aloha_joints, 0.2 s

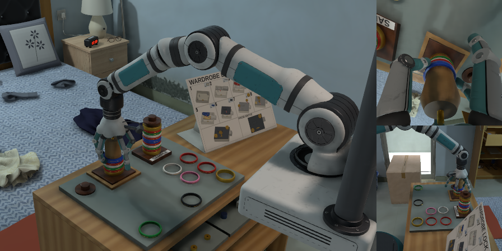R joints 0 67 60 0 53 -55, 752 2 100, 0 0 -100, 57 82 0, 68, tips 0 -42 147, 90 -29 145, 25 34 147, -25 33 146, -92 -30 144. Torso joints 771. Base. Camera -166 942 908, 49 -74 -47, -82 -57 5
[-0.002, 1.165, 1.041, -0.002, 0.930, -0.959, 0.43, 0.000, -0.042, 0.147, 0.090, -0.029, 0.145, 0.025, 0.034, 0.147, -0.025, 0.033, 0.146, -0.092, -0.030, 0.144, 0.771, 0.000, 0.000, 0.000]

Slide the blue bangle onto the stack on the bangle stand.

[-0.003, 1.163, 1.041, -0.002, 0.931, -0.958, 0.44, 0.000, -0.041, 0.146, 0.089, -0.029, 0.145, 0.026, 0.035, 0.147, -0.025, 0.034, 0.146, -0.091, -0.029, 0.144, 0.772, 0.000, 0.000, 0.000]
